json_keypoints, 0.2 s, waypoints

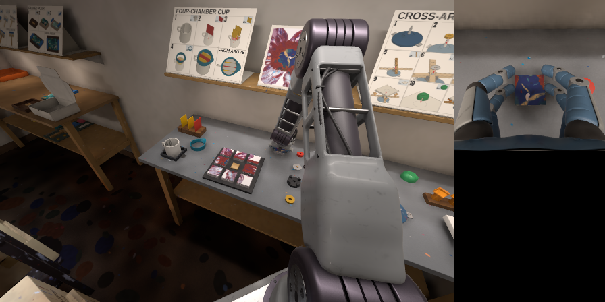R 877 -371 37, 51 -46 -72, -68 -73 -1, 42, tips 18 -30 146, 18 27 146, -18 35 147, -18 -35 147. Base. Head -20 40. Camera 276 161 625, 72 -26 -64, -35 -94 0
{"arm": {"points": [815.7, -315.4, 123.7, 897.8, -348.4, 37.0, 855.8, -393.8, 36.6], "thumb": [18.4, -30.3, 145.9], "index": [18.4, 27.5, 146.2], "middle": [-18.4, 34.8, 146.6], "ring": [-18.4, -34.6, 146.7]}, "base": [0.0, 0.0, 0.000], "head": [-0.353, 0.699]}

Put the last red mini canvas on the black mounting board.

{"arm": {"points": [816.5, -302.9, 145.1, 900.2, -337.1, 58.8, 850.1, -386.1, 58.1], "thumb": [18.4, -33.1, 146.2], "index": [18.4, 32.5, 146.9], "middle": [-18.4, 32.9, 146.5], "ring": [-18.4, -32.7, 146.6]}}
